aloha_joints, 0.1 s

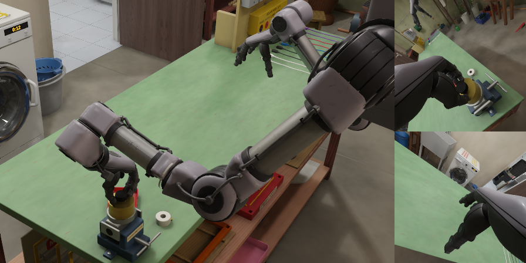R joints 17 1 113 1 -92 0, 531 -276 287, 0 0 -100, 100 0 0, 96, tips 15 -12 123, 26 105 124, 5 106 125, -16 106 122, -40 102 103. L joints 26 21 77 57 -105 -87, 500 326 166, 1 1 -100, 4 100 1, 33, tips 15 -23 124, 23 -70 125, 5 -71 125, -11 -40 66, -27 -38 59. Torso joints 658. Base. Camera -201 990 987, 50 -67 -55, -78 -62 6
[0.448, 0.361, 1.350, 0.995, -1.827, -1.522, 0.34, 0.015, -0.023, 0.124, 0.023, -0.070, 0.125, 0.005, -0.071, 0.125, -0.011, -0.040, 0.066, -0.027, -0.038, 0.059, 0.290, 0.022, 1.969, 0.019, -1.611, 0.008, 1.00, 0.015, -0.012, 0.123, 0.026, 0.105, 0.124, 0.005, 0.106, 0.125, -0.016, 0.106, 0.122, -0.040, 0.102, 0.103, 0.658, 0.000, 0.000, 0.000]

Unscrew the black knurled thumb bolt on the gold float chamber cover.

[0.529, 0.321, 1.239, 0.934, -1.953, -1.730, 0.34, 0.015, -0.023, 0.124, 0.022, -0.070, 0.125, 0.005, -0.071, 0.125, -0.011, -0.040, 0.066, -0.027, -0.038, 0.058, 0.289, 0.022, 1.969, 0.021, -1.613, 0.009, 1.00, 0.015, -0.012, 0.123, 0.026, 0.105, 0.124, 0.005, 0.106, 0.125, -0.016, 0.106, 0.122, -0.040, 0.102, 0.103, 0.658, 0.000, 0.000, 0.000]
